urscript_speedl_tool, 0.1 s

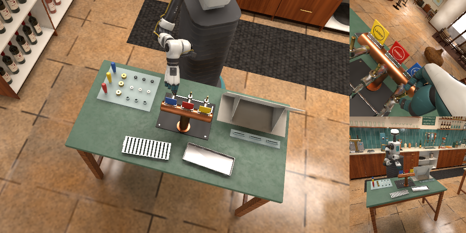R 76 1292 823, 1 100 -8, 1 -8 -100, 9, tips 15 30 124, 16 64 125, 6 43 70, -10 41 61, -22 39 55. Base. Camera 1552, 5 89 45, 100 -6 0

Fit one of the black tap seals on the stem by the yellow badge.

speedl(in_tool([-0.034, -0.017, -0.118, 0.00, -0.03, 0.26]), a=5)
rq_move(230)
set_thumb([0.000, 0.000, 0.000])
set_index([-0.010, 0.011, 0.002])
set_middle([-0.005, -0.013, 0.007])
set_ring([0.000, 0.000, 0.000])
set_little([0.001, -0.001, 0.012])
set_base([0.000, 0.000, 0.00])
